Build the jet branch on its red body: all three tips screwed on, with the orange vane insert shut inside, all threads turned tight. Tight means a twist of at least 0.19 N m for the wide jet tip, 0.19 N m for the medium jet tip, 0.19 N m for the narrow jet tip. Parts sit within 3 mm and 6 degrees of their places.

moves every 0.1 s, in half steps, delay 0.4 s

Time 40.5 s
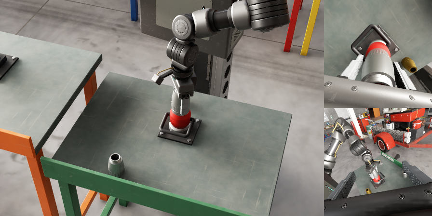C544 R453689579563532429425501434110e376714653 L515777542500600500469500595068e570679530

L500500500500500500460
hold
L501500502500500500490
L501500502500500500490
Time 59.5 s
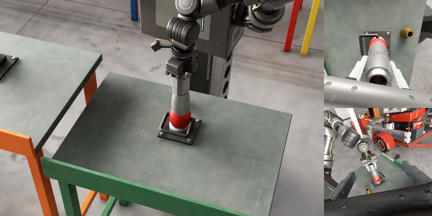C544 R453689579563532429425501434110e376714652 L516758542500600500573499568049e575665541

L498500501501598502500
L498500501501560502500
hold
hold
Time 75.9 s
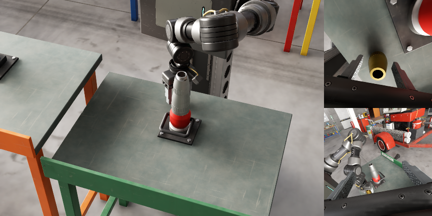C544 R453689579563532429425501434110e376714652 L515802575500600500415500448068e538699530

L500500500500500500490e499496502
L500496500500498500490
L500478500500490500490
L500454500500478500500
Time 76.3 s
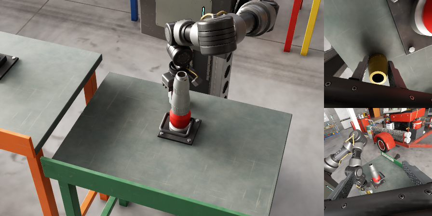C544 R453689579563532429425501434110e376714652 L515803575500600500415500448043e538698531

L501414502500460500500
L501382502500446500500
L500364500500436500500
L500362500500434500500e591392543
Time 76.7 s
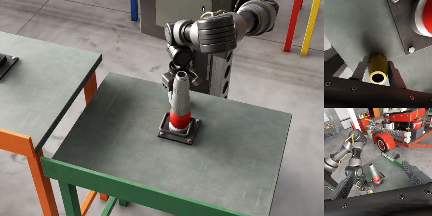C544 R453689579563532429425501434110e376714653 L515801575500600500417500444043e540694531

L501362496500432500500e595404548
L501360489500428500500e595418548
L501368473502420499500e592438539
L500376450502414499500e584454532
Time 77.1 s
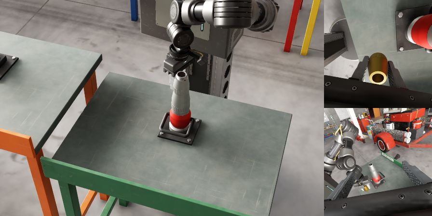C544 R453689579563532429425501434110e376714653 L515778575500600500443500418043e554674538

L502398418500408500500e568474520
L502424396500410500500e548488509
L502454383500418500500e528500496
L502478387498432501500e512508490
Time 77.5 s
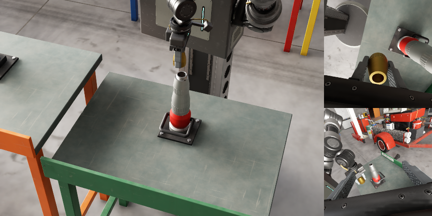C544 R453689579563532429425501434110e376714653 L515752571500600500491500400043e573660546

L501494415498452499500e501510489
L502500449498474499500e498506492
L500500477498490501500e497502497
hold
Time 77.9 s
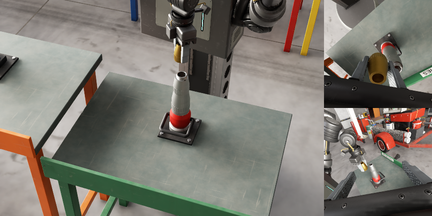C544 R453689579563532429425501434110e376714653 L515738551500600501548501412043e580660546

L500500500500500500500
hold
hold
L500504500
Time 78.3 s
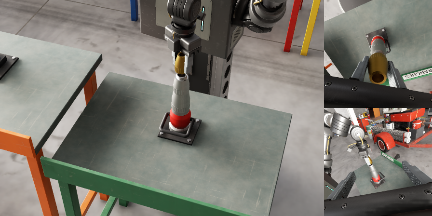C544 R453689579563532429425501434110e376714653 L515738542500600500562500422043e580661545

L500512500
L500516500
L500514500
L501512502
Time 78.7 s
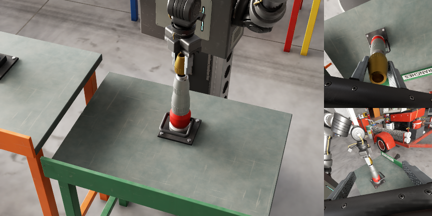C544 R453689579563532429425501434110e376714653 L515738542500600500562500422043e579661545

L501512502500508500500
L501508502500550500500
L500502500500596500500e501492510
L500502500500624500500
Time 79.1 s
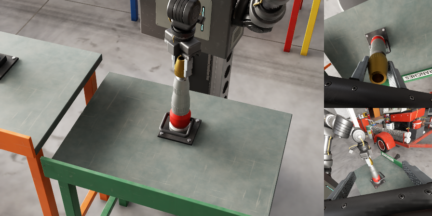C544 R453689579563532429425501434110e376714653 L515742542500600500562500422043e579663543

L500502500500630500500e500486515
L500502500500630500500
L500502500500632500500
L500502500500632500500e498490515
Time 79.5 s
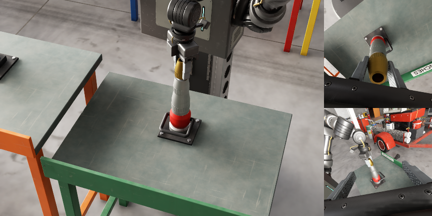C544 R453689579563532429425501434110e376714652 L516743542500600500524500403043e579662544

L500502500500630500500
L500502500498630501500e499488517
L500502500500632500500
L500502500500632500500e499488517
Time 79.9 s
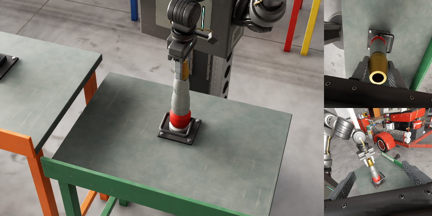C544 R453689579563532429425501434110e376714653 L516743542500600500439500421043e579660546

L500502500500630500500
L498502501498630501500
L500502500500630500500
L500502500500632500500e499500498
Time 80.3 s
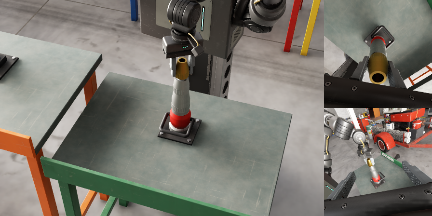C544 R453689579563532429425501434110e376714652 L516743542500600500400500497043e579657549

L500502500500632500500
L498502501500632500500
L498502501500632500500e499504496
L500502500500630500500
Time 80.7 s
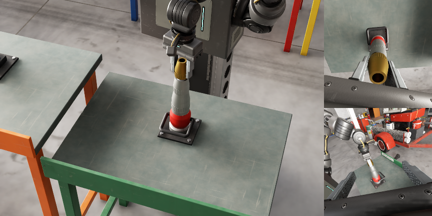C544 R453689579563532429425501434110e376714652 L516743542500600500435500576043e579656551

L500502500500630500500
L498502501500632500500e501502498
L498502501500634500500
L500502500500630500500
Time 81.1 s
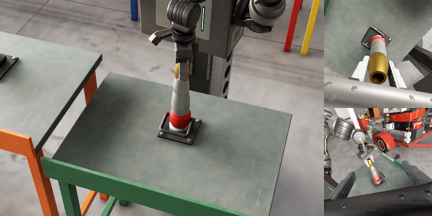C544 R453689579563532429425501434110e376714652 L516743542500600500519500598043e579657551

L500502500500630500500
L498502501500614500500
L498502501500598500500
L500502500500560500500
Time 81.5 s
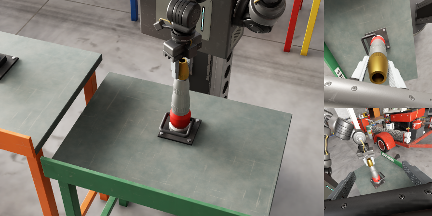C544 R453689579563532429425501434110e376714652 L516743542500600500589500546043e579656551

hold
hold
hold
L500502500500500500510
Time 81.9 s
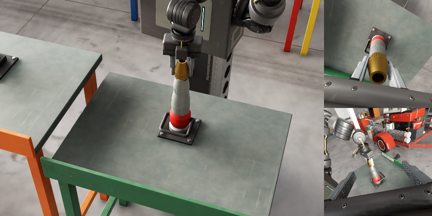C544 R453689579563532429425501434110e376714652 L516743542500600500597500474043e578655553

hold
hold
hold
L500502500500490500500
L500500500500448500500e501500498
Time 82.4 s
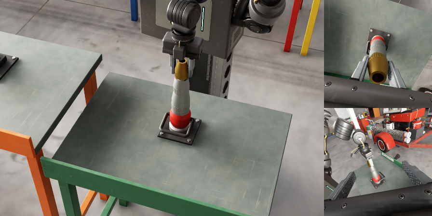C544 R453689579563532429425501434110e376714652 L516743542500600500595500469043e578655553

L500500500500402500500
L500500500500376500500
L500500500500370500500e504510484
L500500500500370500500
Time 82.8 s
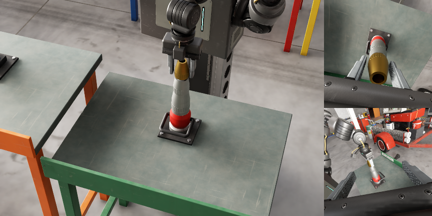C544 R453689579563532429425501434110e376714652 L515744542500600500598500481053e578655553

L501500502500370500500
L501500502500368500500e504512484
L500500500498368501500
L500500500500368500500
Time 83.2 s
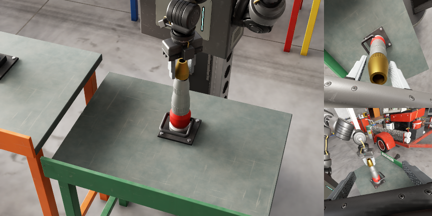C544 R453689579563532429425501434110e376714652 L515744542500600500578500562053e578657550

L500500500500368500500e503510487
L500500500500368500500
L500500500500370500500
L500500500500370500500e501512487
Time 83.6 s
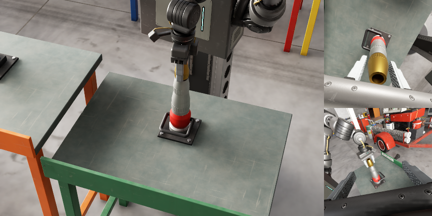C544 R453689579563532429425501434110e376714652 L515744542500600500500500600053e579660546

L500500500500368500500
L500500500500370500500
L500500500500370500500e499510488
L500500500500368500500
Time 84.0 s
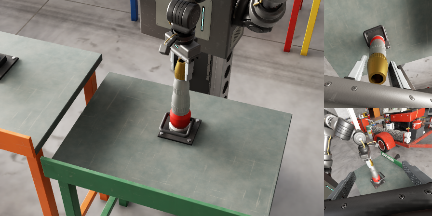C544 R453689579563532429425501434110e376714652 L515744542500600500422500562053e579662544

L500500500500370500500
L500500500500368500500e500508492
L500500500500370500500e500492508
L501500502500370500500
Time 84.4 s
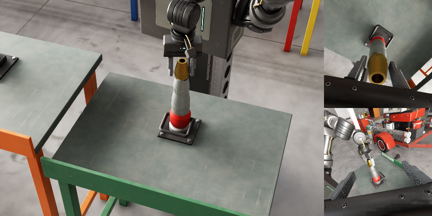C544 R453689579563532429425501434110e376714652 L515744542500600500402500478053e579664541

L501498502500368500500e500500500
L500500500500368500500
L501500498500370500500e502494506
L502500499500370500500e502494506
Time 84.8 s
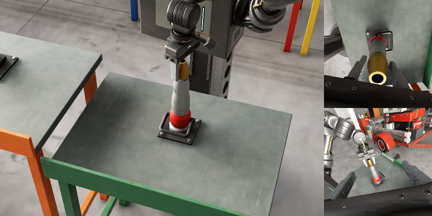C544 R453689579563532429425501434110e376714652 L515744542500600500456500410053e579664541

L501498502500378500460
L501500502501418502460
L499500498501466502460
L498500501500494500460
